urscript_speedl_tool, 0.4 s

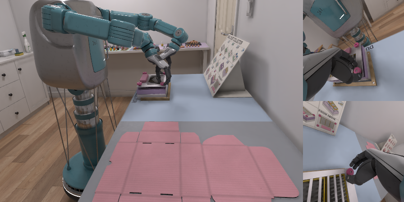R 38 325 1017, 0 100 0, 65 0 -76, 30, tips 15 24 124, 23 69 125, 7 69 125. L 57 325 1213, 0 100 0, 94 0 35, 26, tips 18 -26 124, 24 -67 125, 6 -67 124. Base. Camera 418, -2 39 92, 100 6 0

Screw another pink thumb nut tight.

speedl(in_tool([0.000, 0.001, 0.002, 0.01, 0.00, -1.45]), a=5) # right
rq_move(175) # right
set_thumb([0.000, 0.000, 0.000]) # right
set_index([0.000, 0.000, 0.000]) # right
set_middle([0.000, 0.000, 0.000]) # right
speedl(in_tool([0.000, -0.001, 0.000, 0.00, 0.01, -1.48]), a=5) # left
rq_move(189) # left
set_thumb([0.000, 0.000, 0.000]) # left
set_index([0.000, 0.000, 0.000]) # left
set_middle([0.000, 0.000, 0.000]) # left
set_base([0.000, 0.000, 0.000])
